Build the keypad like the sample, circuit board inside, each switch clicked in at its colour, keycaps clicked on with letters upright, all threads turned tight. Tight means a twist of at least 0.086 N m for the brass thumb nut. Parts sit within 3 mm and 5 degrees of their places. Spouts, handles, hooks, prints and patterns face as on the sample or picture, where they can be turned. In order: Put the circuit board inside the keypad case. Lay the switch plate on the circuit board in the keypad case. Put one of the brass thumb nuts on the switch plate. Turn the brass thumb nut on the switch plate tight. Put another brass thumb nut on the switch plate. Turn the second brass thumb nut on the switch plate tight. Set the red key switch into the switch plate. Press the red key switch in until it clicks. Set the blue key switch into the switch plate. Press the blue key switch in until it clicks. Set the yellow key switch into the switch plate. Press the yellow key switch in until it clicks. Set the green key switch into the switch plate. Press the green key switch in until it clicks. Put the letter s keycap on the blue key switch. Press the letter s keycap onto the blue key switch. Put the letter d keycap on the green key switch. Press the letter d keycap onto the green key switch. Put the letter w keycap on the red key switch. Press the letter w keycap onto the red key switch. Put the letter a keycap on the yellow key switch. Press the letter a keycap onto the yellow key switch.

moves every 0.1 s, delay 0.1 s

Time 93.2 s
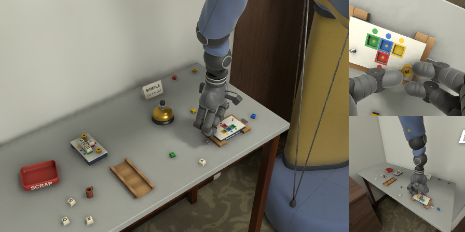C539 R528719506500600500444500417007t500483659i515517661m485508658e547535459

R500498500500479500500i500502500m500505501
R500498500500476500500t500499500m500507501
R501499500500475500500
R500499499500472500500m500505501
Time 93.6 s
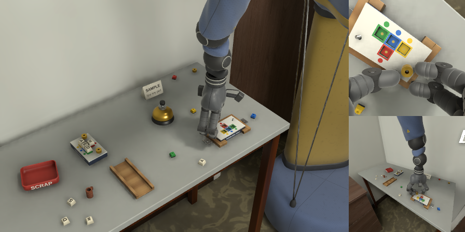C539 R528718506500600500471500404016t500479659i515520661m485515659e549536456

R500498499500471500500
R501498500500481500500e502504498
R501499501
hold
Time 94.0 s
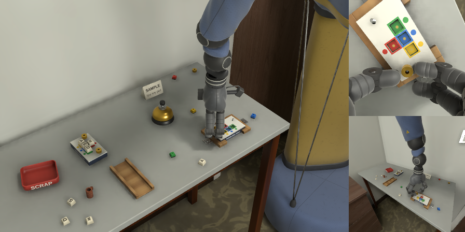C539 R528718505500600500504500400017t500479659i515520661m485519659e553538454

R500499501500500500500
Rt500505500i500495500m500497501
Rt500506500m500496501
R501498501500501500500i500494499m500495500
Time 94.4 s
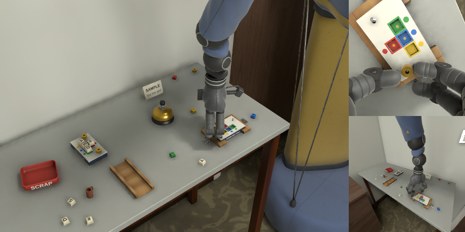C539 R528719505500600500504500400013t500482659i515518661m485518660e553538454

Rt500499500i500494500m500495500
R501498501500501500500i500499500m500495500
R501499501500502500500m500495500
R501499501500505500500m500495500
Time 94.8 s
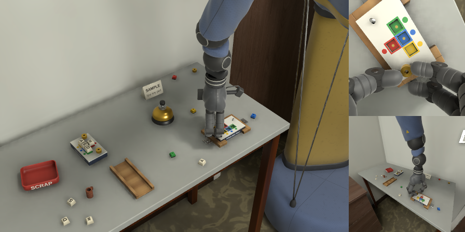C539 R528718505500600500503500400009t500482659i515514661m485512660e553538454

R501499502499513500500t500503499i500496498m500498499
R501498503499521500500t500509495i500491495m500495496
R501498503500525501500t500510495m500495496
R501499502500526501500t500510495i500490495m500495497
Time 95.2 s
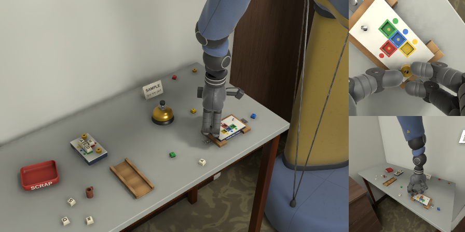C539 R528718506500600500480500402005t500483658i515514661m485507658e550537456

R502499502500528500500t500510495i500489495m500496499
R502499502500529500500t500510494i500488494
R501499502500519500500t500511494i500487494m500498499
R501499501t500511493
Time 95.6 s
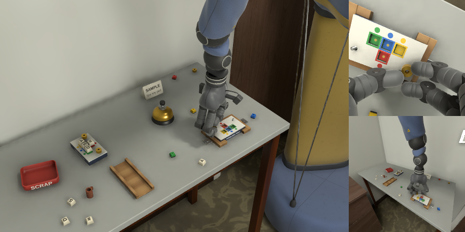C539 R528718507500600500444500417002t500484659i515515661m485502656e548535458

R501499500500501500500i500486493m500499499
Rt500512492m500499499
Rt500509495i500489495
Rt500503498i500496498
Rt500499500i500501500m500501501
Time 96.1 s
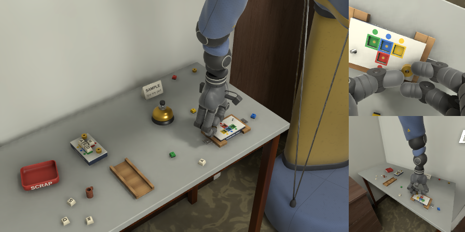C539 R528718507500600500442500419001t500484659i515515661m485501655e547535458

Rt500498500i500502500m500503501
Rt500496500i500504500m500505501
Rt500495500i500505500m500506500
Rt500493500i500505500m500514503
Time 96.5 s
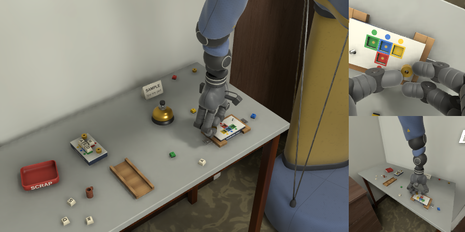C539 R529718506500600500442500419007t500482659i515517661m485505656e547535458

Rt500497500i500503499m500513503
Rm500511503
Rm500506502
hold
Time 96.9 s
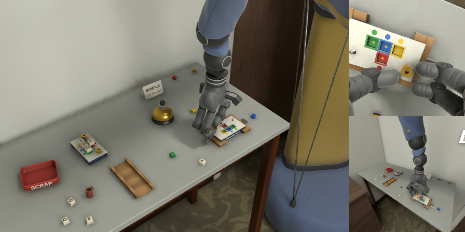C539 R529718506500600500442500419019t500477659i515521660m485518659e547535458

Rm500502501
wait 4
R501497502
R501489502
R500481505e500484506
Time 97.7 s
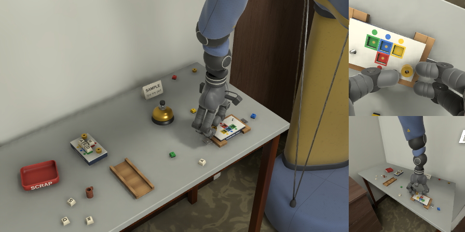C539 R529718507500600500442500419020t500478659i515521660m485520660e547534458

R499484513500501501500
R498493523501502502500
R496498536501503502500
R495499546501504502500
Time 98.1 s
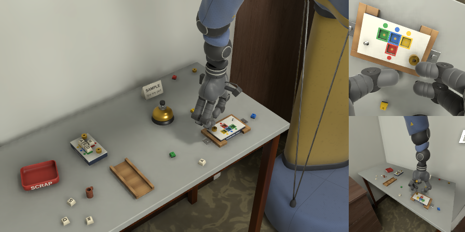C539 R528713512499600501441500420020t500478659i515521660m485520660e546530461

R493499554501504503500
R493499558502504504500e466517519
R493498559502505504500
R494498558502505504500
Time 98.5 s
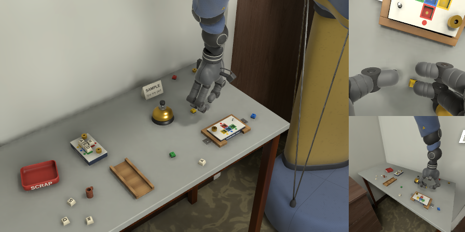C539 R525713533495600503436499423020t500478659i515521660m485520660e533537468

R494498558502505504500
R494499558501505504500
R493499558501504504500
R493499559502504504500
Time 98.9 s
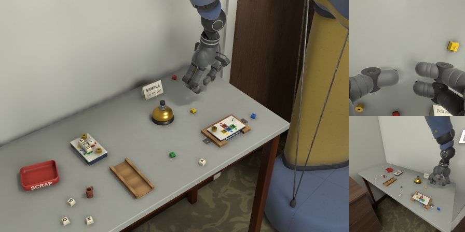C539 R521713558490599505430497428020t500478659i515521660m485520660e516545481

R493498558502505504500
R493499556501505504500
R495503550501504503500
R496507542501503503500
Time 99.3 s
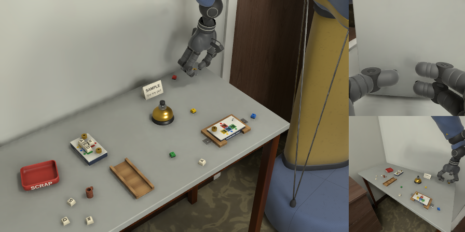C539 R518713583485598508426494433020t500478659i515521660m485520660e501554498

R497509529
R498508518500501502500
R500504509
R501501503
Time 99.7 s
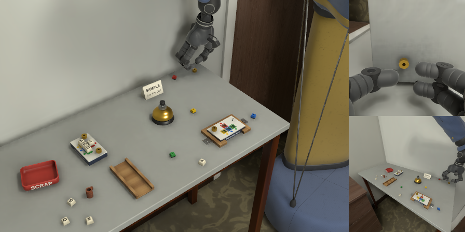C539 R516717596482598510424493435020t500478659i515521660m485520660e493561511

hold
hold
hold
hold
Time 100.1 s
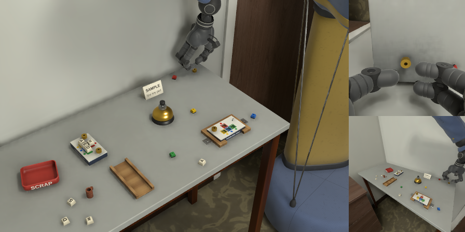C539 R516718597482598510424492435020t500478659i515521660m485520660e492562513

hold
R500499501
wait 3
R501501501
R501503502
R501506502
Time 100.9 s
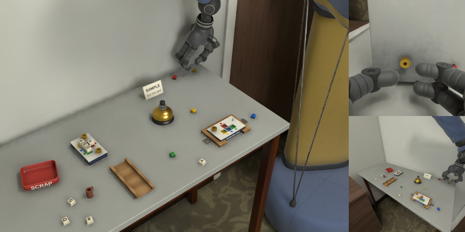C539 R516718597482598510424492435020t500478659i515521660m485520660e492562513

R501509501
R501510501
R501510501
R501507501
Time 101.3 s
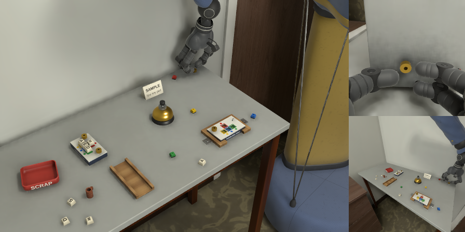C539 R515722597482598510424492435020t500478659i515521660m485520660e491564515

R501504501
R501501501
hold
hold
Rt500505500i500496500m500495500
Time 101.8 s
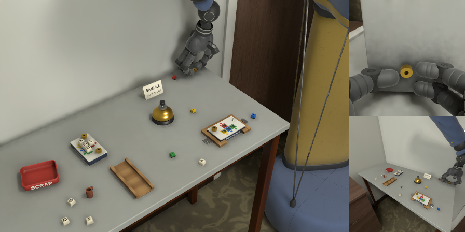C539 R515724597482598510424492435020t500478659i515521660m485520660e490565517

hold
Rt500505500i500496501m500495500
Rt500504500i500496501m500495500
Ri500496501m500495500
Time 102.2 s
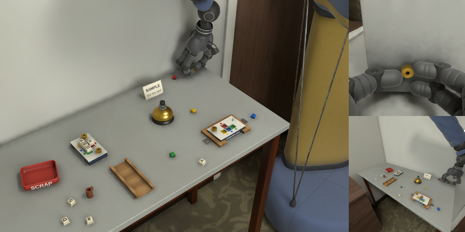C539 R515724597482598510424492435011t500483659i515517659m485515660e490565517

Rt500498500i500501501m500495500
Rm500495500
Rm500495500
Rt500502499i500499500m500500499
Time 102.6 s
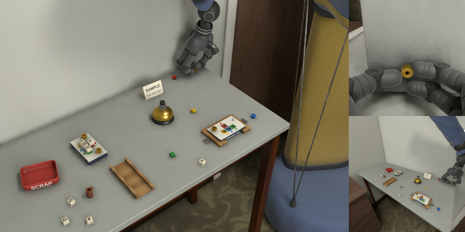C539 R515724597482598509424492436009t500481659i515517659m485510660e490565517

Rt500505499i500497500m500500499
Rt500505498
hold
Rt500502499
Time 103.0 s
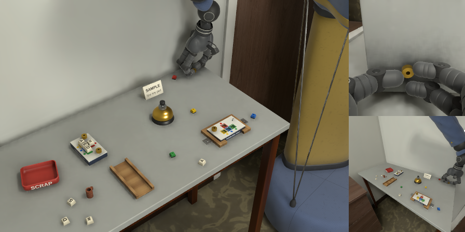C539 R515724597482598509424492436006t500484658i515517659m485509659e490565517

hold
Rm500499500
R501496501
R501488501501500500500
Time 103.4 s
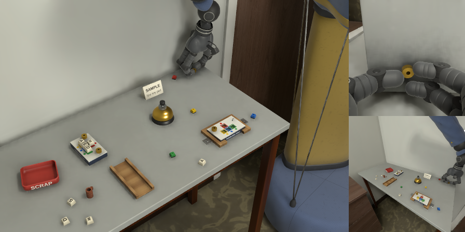C539 R515724597482598509424492436006t500484658i515517660m485509659e490565517

R502480500501497500500i500495498
R503474497502492499500t500501500i500496498
R504477494503485498500m500501500
R504487490504478498500
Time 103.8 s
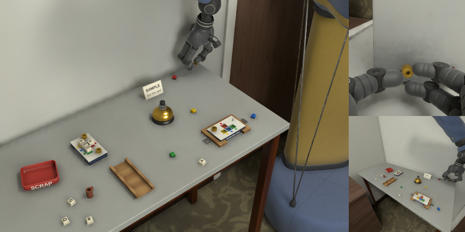C539 R516716596482598511430495429006t500484658i515517660m485508659e493561511

R506495488505470497500t500502499
R507499486506464496500i500496498m500499500
R507499484507462495500t500503499
R508499483508461495500
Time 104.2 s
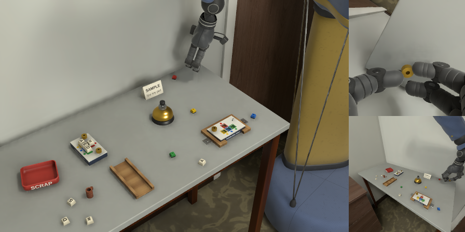C539 R518714590482598510469504405006t500484659i515516660m485509659e497559504

R508499483508461495500
R508499483507461495500
R507499484507461495500
R507499484507461495500
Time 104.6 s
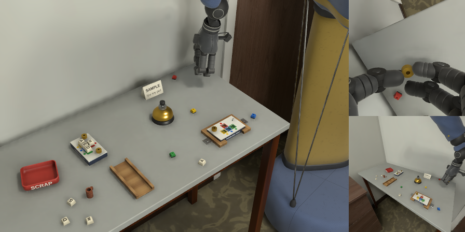C539 R521714582483598511527516405005t500485659i515517660m485508659e502557496

R507499483507460495500
R508499483507461495500
R508499483507461495500
R508498483507461495500
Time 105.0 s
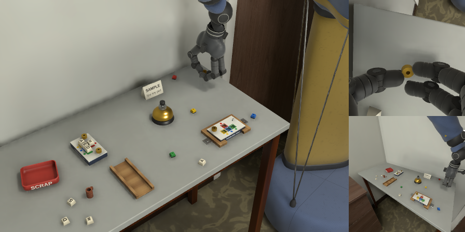C539 R524714574483598511576521439005t500485659i515517660m485508659e509556487

R508499484507461494500
R507499484507461494500
R507499483507460495500
R508499483507460495500
